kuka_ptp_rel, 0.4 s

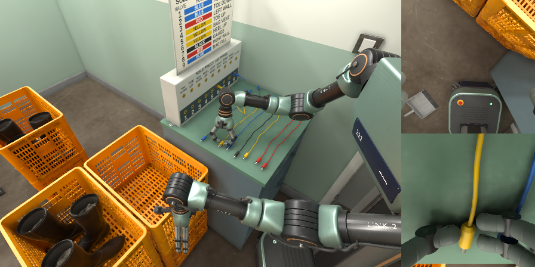R joints 13 28 86 45 -98 -157, 487 -340 2, 3 30 -95, -93 36 9, 14, tips 0 -16 130, 12 15 130, -12 15 131. L joints 43 -17 55 -12 -100 100, 615 83 55, 0 0 -100, 0 -100 0, 126, tips 0 75 145, 12 -74 147, -12 -74 147. Torso joints 779. Base. Camera 528 388 823, 6 -69 -72, -100 -7 -2

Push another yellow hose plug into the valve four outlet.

R: PTP_REL {A1 0.02, A2 0.08, A3 0.05, A4 0.08, A5 -0.06, A6 0.04}
R: GRIP(0.0)
R: SET_thumb({thumb_x 0.0, thumb_y 0.0, thumb_z 0.1})
R: SET_index({index_x 0.0, index_y -4.2, index_z 0.2})
R: SET_middle({middle_x 0.0, middle_y -2.7, middle_z 0.1})
